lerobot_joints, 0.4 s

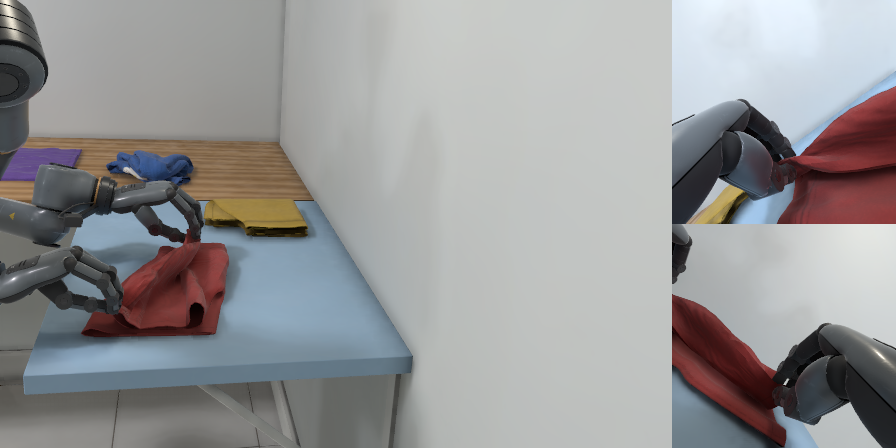R joints 108 15 -123 125 -160 113 -30, 458 -26 42, 76 0 -65, 65 0 76, 0, tips 17 42 121, 24 58 124, 6 57 123, -13 57 121. L joints -4 45 -28 121 -32 -41 73, 571 216 52, 65 0 -76, -76 0 -65, 3, tips 17 -40 122, 25 -59 125, 6 -60 126, -13 -57 121. Torso joints 542. Base. Camera 542 -950 478, 23 92 -32, 97 -22 7
{"right_j1.pos": 107.9, "right_j2.pos": 14.8, "right_j3.pos": -122.8, "right_j4.pos": 125.1, "right_j5.pos": -160.0, "right_j6.pos": 113.2, "right_j7.pos": -29.5, "right_grip.pos": 0, "right_thumb_x.pos": 17.1, "right_thumb_y.pos": 42.3, "right_thumb_z.pos": 120.8, "right_index_x.pos": 24.5, "right_index_y.pos": 57.6, "right_index_z.pos": 123.7, "right_middle_x.pos": 5.6, "right_middle_y.pos": 57.2, "right_middle_z.pos": 123.4, "right_ring_x.pos": -13.5, "right_ring_y.pos": 57.3, "right_ring_z.pos": 120.9, "left_j1.pos": -3.6, "left_j2.pos": 45.2, "left_j3.pos": -28.3, "left_j4.pos": 120.9, "left_j5.pos": -32.3, "left_j6.pos": -41.5, "left_j7.pos": 73.0, "left_grip.pos": 3, "left_thumb_x.pos": 16.6, "left_thumb_y.pos": -40.0, "left_thumb_z.pos": 122.2, "left_index_x.pos": 24.6, "left_index_y.pos": -59.0, "left_index_z.pos": 124.7, "left_middle_x.pos": 5.6, "left_middle_y.pos": -60.4, "left_middle_z.pos": 125.6, "left_ring_x.pos": -13.5, "left_ring_y.pos": -57.1, "left_ring_z.pos": 120.9, "t1.pos": 541.6, "forward.pos": 0.0, "left.pos": 0.0, "turn_left.pos": 0.0}

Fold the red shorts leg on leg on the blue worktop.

{"right_j1.pos": 111.2, "right_j2.pos": 12.9, "right_j3.pos": -124.0, "right_j4.pos": 124.5, "right_j5.pos": -156.4, "right_j6.pos": 111.3, "right_j7.pos": -26.5, "right_grip.pos": 21, "right_thumb_x.pos": 16.5, "right_thumb_y.pos": 29.4, "right_thumb_z.pos": 123.8, "right_index_x.pos": 24.8, "right_index_y.pos": 63.8, "right_index_z.pos": 124.5, "right_middle_x.pos": 5.6, "right_middle_y.pos": 63.8, "right_middle_z.pos": 124.6, "right_ring_x.pos": -13.9, "right_ring_y.pos": 63.8, "right_ring_z.pos": 120.9, "left_j1.pos": -2.9, "left_j2.pos": 45.4, "left_j3.pos": -28.4, "left_j4.pos": 120.8, "left_j5.pos": -31.5, "left_j6.pos": -41.9, "left_j7.pos": 72.6, "left_grip.pos": 22, "left_thumb_x.pos": 17.1, "left_thumb_y.pos": -28.9, "left_thumb_z.pos": 123.5, "left_index_x.pos": 24.9, "left_index_y.pos": -64.0, "left_index_z.pos": 124.8, "left_middle_x.pos": 5.6, "left_middle_y.pos": -63.9, "left_middle_z.pos": 124.8, "left_ring_x.pos": -13.9, "left_ring_y.pos": -64.4, "left_ring_z.pos": 121.0, "t1.pos": 540.6, "forward.pos": 0.0, "left.pos": 0.0, "turn_left.pos": 0.0}
